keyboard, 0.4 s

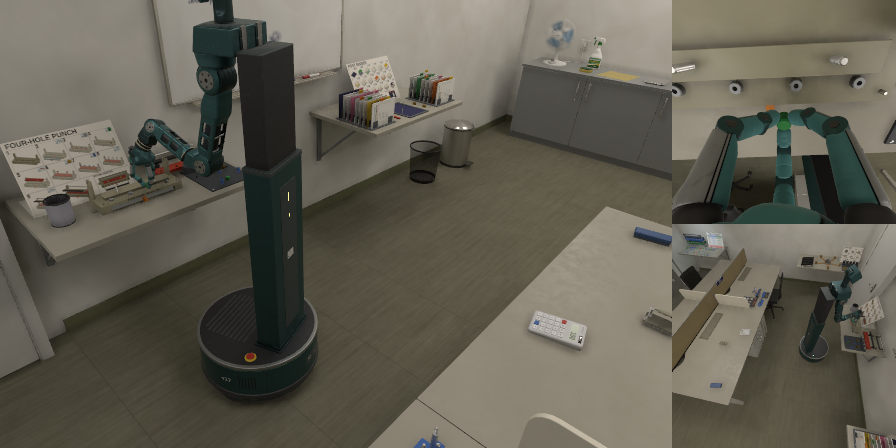R -755 876 1750, 1 100 1, 97 -1 24, 12, tips 0 -14 152, 12 7 152, -13 7 152. Base. Camera 950, 1 52 86, 100 -2 0

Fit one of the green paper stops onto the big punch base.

> a73 r5 s60 q7 x12
